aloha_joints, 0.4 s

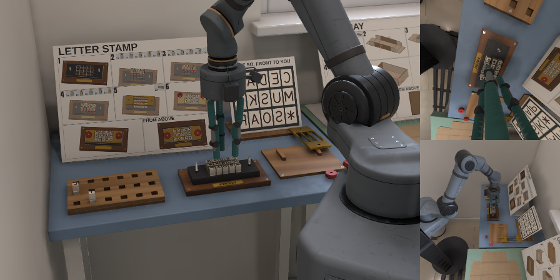R joints 56 -37 28 112 -13 48 -132, 470 -239 81, -1 0 -100, 98 21 -1, 35. Torso joints 695. Base. Camera -56 813 658, 43 -80 -43, -89 -46 -2
[0.974, -0.652, 0.483, 1.953, -0.226, 0.831, -2.312, 0.27, 0.695, 0.000, 0.000, 0.000]

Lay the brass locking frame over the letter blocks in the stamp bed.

[1.100, -0.490, 0.556, 1.811, -0.250, 0.943, -2.438, 0.68, 0.695, 0.000, 0.000, 0.000]
